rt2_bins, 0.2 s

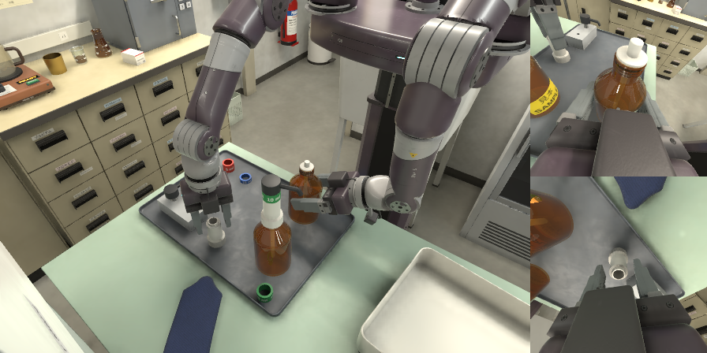R 582 -98 69, 0 0 -100, 88 -48 0, 52. L 379 0 78, 20 -88 -42, -97 -23 0, 77. Base. Camera 840 329 633, -53 -53 -67, -69 73 -3

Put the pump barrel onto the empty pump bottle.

0 128 127 118 128 128 128 113 128 128 128 128 128 128 61 128 128 128
